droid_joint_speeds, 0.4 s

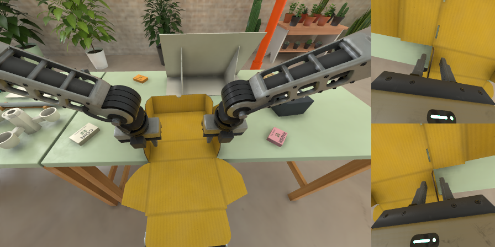R joints 112 29 -126 121 -101 56 89, 392 -99 46, 22 4 -97, 8 -100 -2, 32. L joints 110 34 -125 126 -105 61 99, 375 123 46, 23 -1 -97, 8 -100 3, 35. Torso joints 315. Base. Head 0 48. Camera 119 0 426, 67 0 -74, 0 -100 0

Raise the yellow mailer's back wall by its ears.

[-0.36, -0.02, -0.16, 0.46, -1.76, 0.58, 1.17, 0.73, -0.39, -0.17, -0.20, 0.41, -1.59, 0.72, 1.07, 0.73, -0.002, 0.000, 0.000, 0.000, 0.00, 0.00]
